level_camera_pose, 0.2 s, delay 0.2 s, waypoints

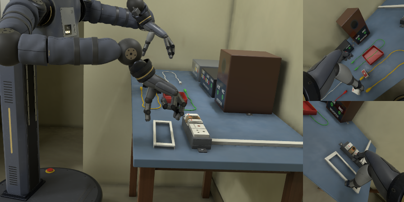R 55 329 951, 5 100 -1, 97 -5 26, 73, tips 15 2 125, 24 90 126, 6 91 125, -10 40 66, -21 39 60. L 38 219 1413, 0 100 0, -99 0 10, 96, tips 15 12 123, 21 -106 124, 4 -106 125, -13 -107 122, -28 -104 102. Base. Camera 391, 2 29 96, 100 -6 0
R514582488505600499597495526073t500500500i500500500m500500500r500500500l500500500 L509555603500600500401500510096t500500500i500500500m500500500r500500500l500500500 B500500500

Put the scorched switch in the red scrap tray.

R514580488500600500594500535073i500501500r500500499l500501500 L510555603
